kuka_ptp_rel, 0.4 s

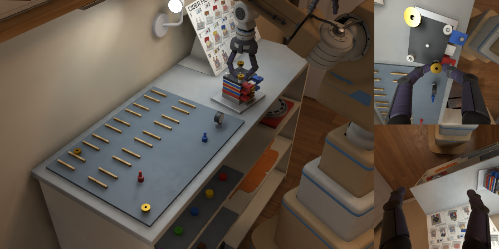R joints 132 10 -115 96 -69 38 84, 387 -134 267, 0 0 -100, 0 100 0, 126, tips 0 -74 146, 0 74 147. L joints 119 25 -127 108 -59 16 -159, 385 230 132, 0 0 -100, -85 -53 0, 19, tips 0 18 146, 0 -18 147. Torso joints 502. Base. Camera -532 1046 871, 66 -43 -62, -54 -84 0

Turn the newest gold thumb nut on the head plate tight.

R: PTP_REL {A1 -0.02, A2 -0.05, A3 -0.05, A4 -0.12, A5 0.00, A6 0.04, A7 -0.08}
L: PTP_REL {A1 -1.60, A2 0.81, A3 2.40, A4 -0.73, A5 -2.37, A6 -0.53, A7 17.69}
L: GRIP(27.8)
L: SET_thumb({thumb_x 0.0, thumb_y 7.4, thumb_z 1.3})
L: SET_index({index_x 0.0, index_y -9.6, index_z 1.9})
